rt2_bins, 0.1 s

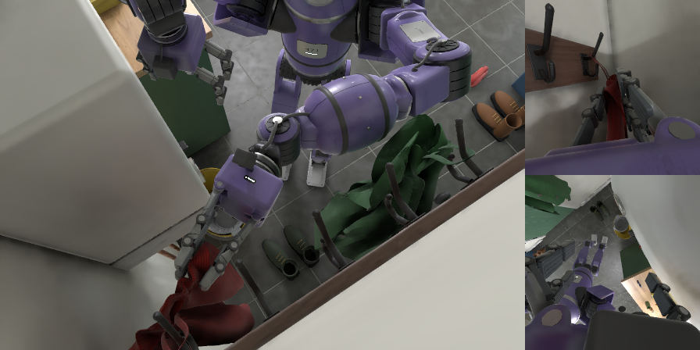R 406 -197 1550, 0 0 -100, 0 -100 0, 128. L 755 -56 1700, 93 -25 26, -29 -95 10, 26. Camera 784 69 2281, -29 -11 -95, -22 97 -5

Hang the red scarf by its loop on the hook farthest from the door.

0 128 128 128 128 128 128 0 129 128 128 128 129 128 122
